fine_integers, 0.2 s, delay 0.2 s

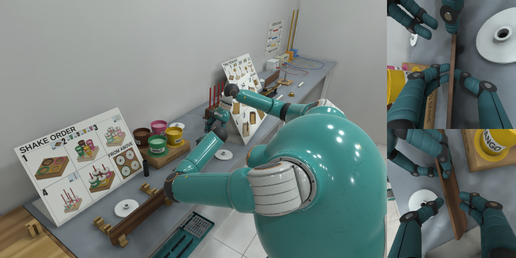R 493 -237 87, 20 33 -92, 96 -24 12, 29, tips 0 -24 146, 12 22 147, -12 22 147. L 494 -164 49, 58 -42 -70, -76 2 -64, 3, tips 0 10 143, 12 -9 144, -12 -9 144. Base. Camera -80 709 722, 52 -71 -48, -81 -59 0
49266,-23720,8716,-23100,-18434,-5602,2863,0,-2353,14569,1152,2216,14652,-1151,2224,14696,49429,-16367,4864,-17522,20968,-11149,256,0,1032,14308,1151,-920,14437,-1151,-949,14425,0,0,0

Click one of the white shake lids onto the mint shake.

42114,-25525,9578,-21500,-17579,-8926,2911,0,-2375,14566,1152,2247,14647,-1151,2255,14691,50636,-16418,5807,-19888,22467,-8966,23,0,-402,13599,1151,261,13936,-1151,153,13929,-8,-3,1
